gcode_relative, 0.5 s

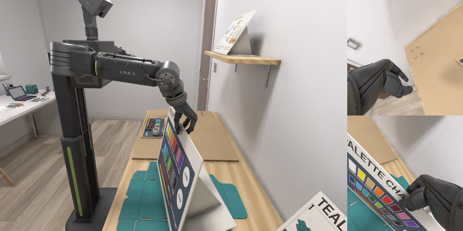R 509 -499 281, -24 -2 -97, 93 29 -23, 0, tips 13 31 104, 17 42 105, 3 42 103, -10 40 103, -23 41 92. L 403 438 186, 0 0 -100, -98 -19 0, 6, tips 12 -26 105, 13 -52 106, 6 -37 62, -8 -34 56, -18 -33 50. Base. Camera 479 -1086 563, 1 93 -36, 100 0 3

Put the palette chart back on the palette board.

T1 G91 G1 X2.7 Y20.2 Z45.5 A0.0 B0.0 C0.0 S0.4
T1 M100 (ring) -0.1 -2.3 -1.7
T2 G91 G1 X0.4 Y0.0 Z-0.1 A0.0 B0.0 C0.0 S5.6
